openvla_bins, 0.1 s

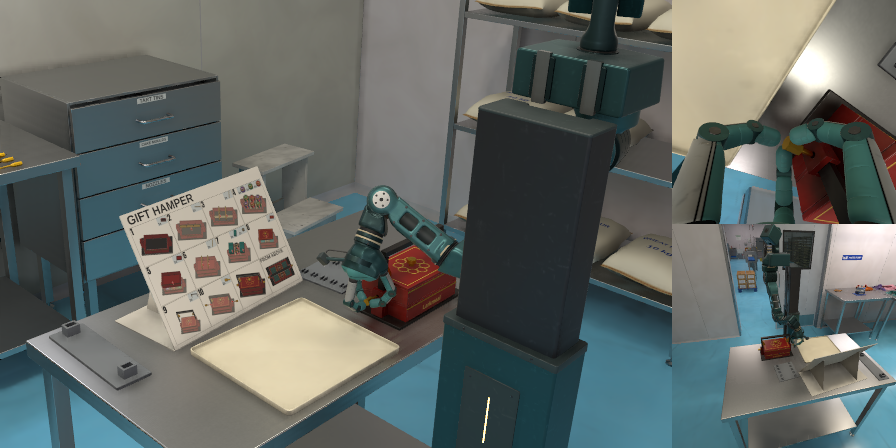R 66 184 1824, 4 88 48, 63 -39 66, 14, tips 0 -13 134, 14 8 135, -14 8 135. Base. Camera 936, 4 -92 -40

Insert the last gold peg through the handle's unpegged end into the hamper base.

129 127 129 128 128 128 0 128 128 128 128 128 128 128 128 128 128 128 128
